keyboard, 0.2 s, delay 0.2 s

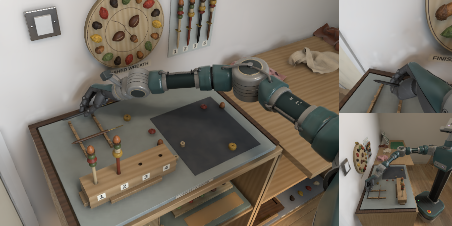R -236 723 795, -57 74 -34, -52 -1 85, 3, tips 15 37 124, 24 56 126, 7 54 125, -10 42 57, -22 41 52. Base. Camera 785, 3 67 74, 100 -5 0

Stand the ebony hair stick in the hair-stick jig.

> d10 r29 s11 i6 q5 x3
